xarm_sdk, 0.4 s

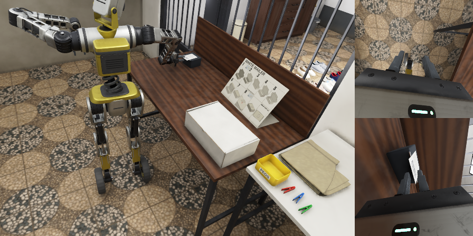R 408 -636 861, 26 -95 -16, 4 -16 99, 20. L 343 152 1022, 18 0 -98, 1 -100 0, 50. Base. Camera -1319 181 1824, 69 -33 -64, -37 -93 8
right.set_servo_cartesian([407.7, -635.9, 860.7, 99.3, -0.2, 15.1])
right.set_gripper_position(154)
left.set_servo_cartesian([343.1, 151.5, 1021.9, 179.9, -10.1, 0.7])
left.set_gripper_position(385)
base.move(0.0, 0.0, 0.0)

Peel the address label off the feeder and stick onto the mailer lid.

right.set_servo_cartesian([413.0, -655.5, 857.8, 98.3, -0.1, 15.1])
right.set_gripper_position(123)
left.set_servo_cartesian([343.2, 151.5, 1021.9, 179.9, -10.1, 0.7])
base.move(-0.1, 0.0, 0.0)
